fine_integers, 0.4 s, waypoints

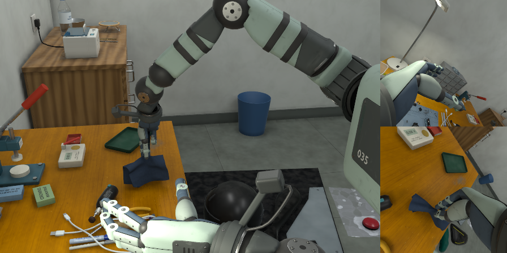R 511 -423 90, 2 34 -94, 0 -94 -34, 2, tips 12 28 106, 20 42 105, 6 43 106, -8 35 51. L 523 111 334, 32 -95 3, -95 -32 4, 81, tips 13 10 103, 18 -89 104, 3 -89 105, -11 -90 102. Camera 527 520 628, -13 -89 -44, -99 14 0
51078,-42335,8991,-27951,31,-310,165,1204,2832,10579,2001,4178,10547,566,4335,10591,-809,3488,5145,52297,11069,33385,14285,-9861,14367,8060,1260,1026,10333,1776,-8897,10428,332,-8946,10526,-1057,-9014,10208

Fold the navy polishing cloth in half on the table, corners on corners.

51316,-43138,8334,-27248,525,-1770,0,1274,3684,10368,1984,3868,10453,553,3962,10505,-807,3490,5136,52289,11017,33393,14281,-9867,14375,8060,1260,1026,10333,1776,-8897,10428,332,-8946,10526,-1057,-9014,10208
